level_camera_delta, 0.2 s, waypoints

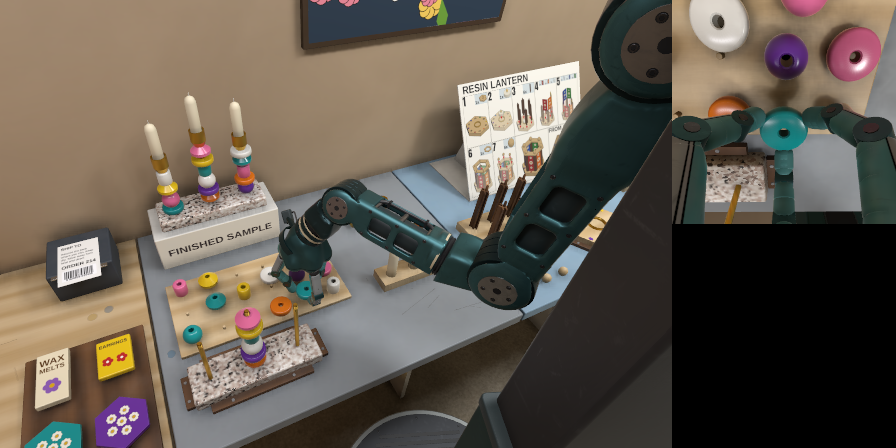R -38 683 546, 1 100 0, 100 -1 -8, 38, tips 0 -27 152, 23 14 151, -24 14 152. Base. Camera 730, 2 68 73, 100 -3 0

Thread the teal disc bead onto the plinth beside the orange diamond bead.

R468426463500478500485t500513495i484491493m517490492 B500500500
